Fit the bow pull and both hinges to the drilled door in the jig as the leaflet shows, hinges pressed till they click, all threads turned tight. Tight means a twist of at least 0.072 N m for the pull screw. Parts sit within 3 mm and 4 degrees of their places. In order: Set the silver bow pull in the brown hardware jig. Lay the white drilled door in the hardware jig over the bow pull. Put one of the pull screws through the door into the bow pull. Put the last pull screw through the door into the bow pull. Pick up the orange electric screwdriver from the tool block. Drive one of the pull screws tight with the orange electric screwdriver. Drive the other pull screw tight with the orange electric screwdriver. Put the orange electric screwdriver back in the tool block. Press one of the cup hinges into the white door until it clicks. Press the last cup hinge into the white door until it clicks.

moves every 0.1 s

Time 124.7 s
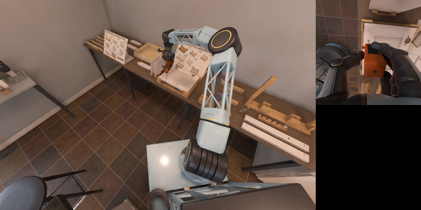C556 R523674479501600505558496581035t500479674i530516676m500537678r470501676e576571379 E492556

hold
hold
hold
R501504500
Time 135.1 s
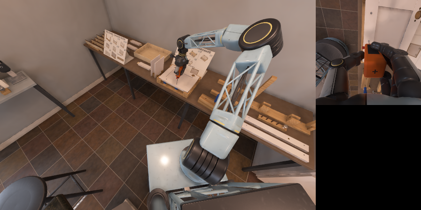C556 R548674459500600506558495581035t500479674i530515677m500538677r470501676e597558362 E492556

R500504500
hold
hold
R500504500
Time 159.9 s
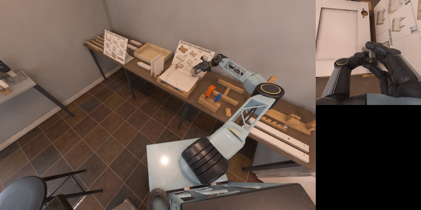C556 R602696494457576549567491573009t500490674i530500676m500522679r470491670e645623347 E492556

hold
R499500501499501498500
R498501501498502496500t500522489m500463481
R496503502496502495500
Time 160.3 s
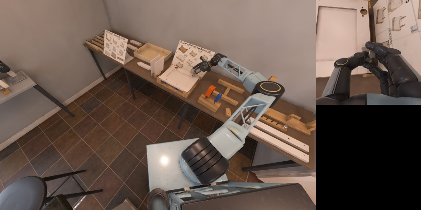C556 R601697494460578548568490572009t500490674i530500676m500522679r470491670e644620348 E492556

R497505502495503494500
R497507503496503494500i500498500
R497507502498502495500
R499508500
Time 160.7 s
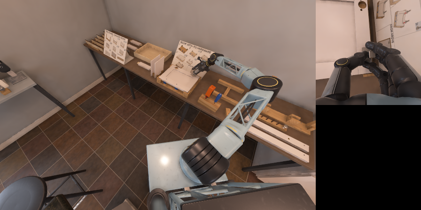C556 R601700495467583546570489571009t500489675i530500676m500522679r470491670e640615352 E492556

R500508500
R500509500
R500508500
R499509499499500500500
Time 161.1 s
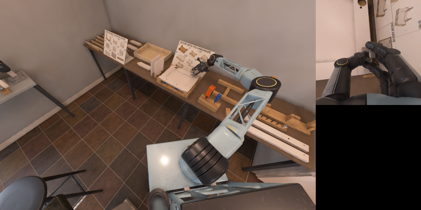C556 R601702495468583546570488571009t500490675i530500677m500522679r470491670e640617353 E492556

R499511500
R499512500
Rt500527484i500489493m500475492
R499511499
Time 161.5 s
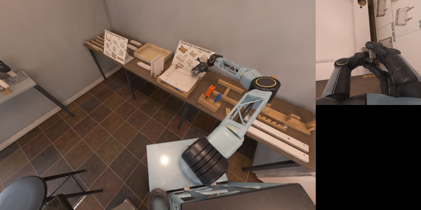C556 R601702495468583546570488571009t500491674i530500675m500523679r470491670e640617353 E492556

R499509500
R500506500
R500504500
R500500500
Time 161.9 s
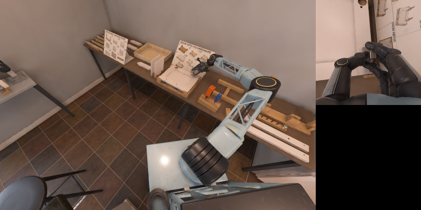C556 R600702495468583545570489571009t500491673i530499674m500524680r470491670e640617353 E492556

R500497500
R500494500
R500492500t500525485i500492496m500473490
R500492500i500496498m500472490
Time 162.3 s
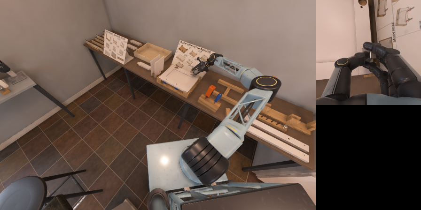C556 R600701494468584545570489571009t500492673i530495672m500524680r470491670e639616353 E492556

R501493501t500525485i500499500m500471489
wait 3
R502496501
R502498501
R502500501
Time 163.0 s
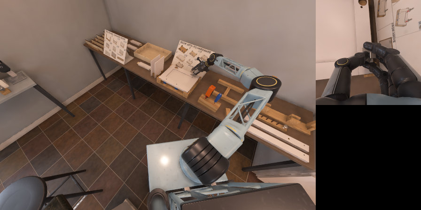C556 R600701494468584544570489571009t500492673i530495673m500524680r470491670e639616353 E492556

R501501500
R501500500
R501500500t500519489i500499500m500477492
Rt500507497m500492498
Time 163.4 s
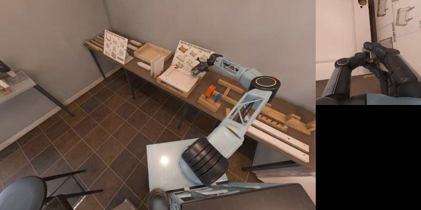C556 R600702495468583545570489571009t500492673i530496673m500524680r470491670e639616353 E492556

Rt500499500i500500499m500500501
Ri500501500m500501500r500501500
Rt500500499r500502500
Rt500500499i500502500m500501499
Rt500498499i500505500m500503499r500504500
Rt500492501i500515503m500505499r500513504
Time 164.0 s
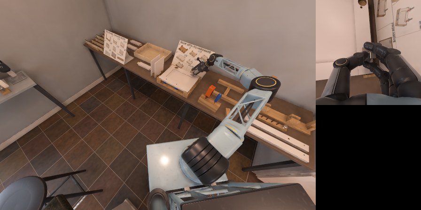C556 R600702495468583545570489571016t500488674i530497672m500527680r470494670e639616353 E492556

Rt500485502i500520504m500506499r500522506
Rt500488502i500530505m500503499r500523506
Ri500527503m500499499r500517504
Ri500512502m500497499r500510502
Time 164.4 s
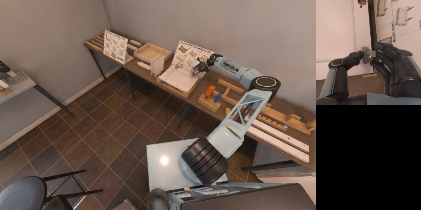C556 R601702495468583545570489571031t500476676i530528677m500530679r470518677e639617353 E492556

Rt500497500i500501500m500499499r500508501
R500498499t500494500i500499500m500503499r500509501
R501495498t500493500i500501500m500505500r500508501
R503489495m500503500e503489494
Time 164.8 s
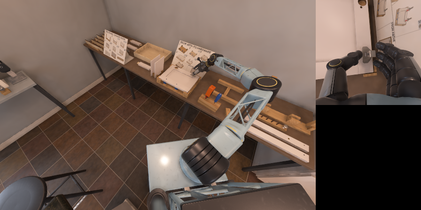C556 R601701494468583545570489571037t500471676i530528678m500532678r470527678e640616352 E492556

R505483493m500500501
R507473491m500498500
R507466488
R508457486m500497500
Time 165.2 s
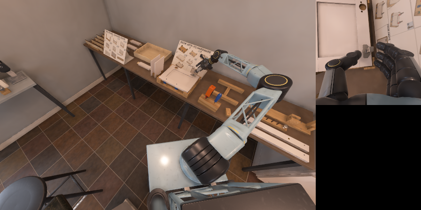C556 R604689490468583545570489571040t500468676i530529678m500531678r470529678e642609348 E492556

R506450484
R504445483e505464480
R499444481
R495444479
